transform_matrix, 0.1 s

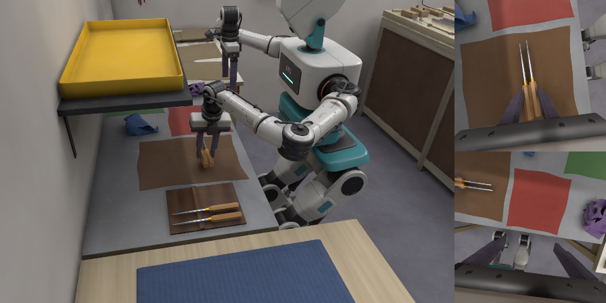R 335 -163 175, 0 0 -100, 0 -100 0, 128. L 491 148 43, 10 -17 -98, -99 0 -10, 38. Base. Camera 657 1172 756, -19 -80 -56, -97 22 1
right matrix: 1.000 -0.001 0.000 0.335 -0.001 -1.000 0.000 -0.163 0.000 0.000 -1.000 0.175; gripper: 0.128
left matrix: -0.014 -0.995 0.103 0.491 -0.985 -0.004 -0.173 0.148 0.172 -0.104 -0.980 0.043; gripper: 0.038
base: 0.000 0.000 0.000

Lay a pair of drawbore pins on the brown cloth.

left matrix: -0.034 -0.995 0.097 0.492 -0.984 0.016 -0.176 0.147 0.174 -0.101 -0.980 0.032; gripper: 0.030
